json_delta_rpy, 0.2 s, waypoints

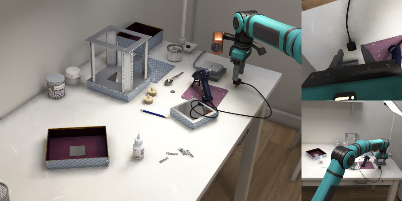R 719 -630 820, 0 1 -100, 0 100 1, 54. Camera 263 940 1714, 40 -74 -54, -87 -50 4

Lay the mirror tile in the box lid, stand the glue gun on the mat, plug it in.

{"arm": {"position": {"x": -0.6, "y": 0.5, "z": -19.9}}}
